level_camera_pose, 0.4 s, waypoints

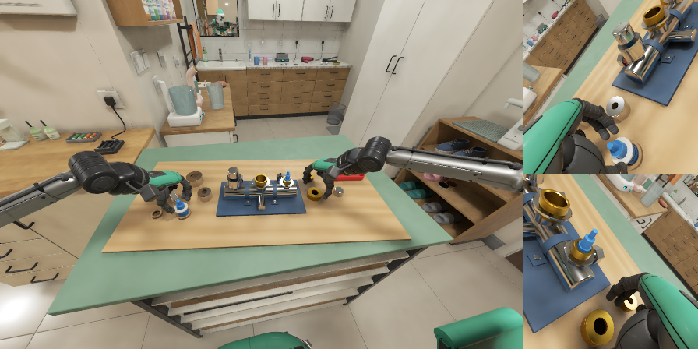R 188 414 402, 0 100 0, -51 -1 86, 67, tips 14 6 124, 24 88 126, 6 88 125, -10 40 66, -21 39 60. L -233 401 322, 1 100 0, -42 1 -91, 37, tips 15 -21 124, 24 -73 125, 6 -73 125, -10 -40 66, -22 -39 60. Base. Head -11 36. Camera 1334, 1 67 75, 100 -2 0
R547603351500600500449499586067t500500500i500500500m500500500r500500500l500500500 L442600331501600500458501409037t500500500i500500500m500500500r500500500l500500500 B500500500 E500500

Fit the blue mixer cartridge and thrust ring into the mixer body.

R547603351500600501451500587067r500500499l500500499 L442600331501600500458501409026t500495500i500505500m500505500r500499499l501500500 E502496
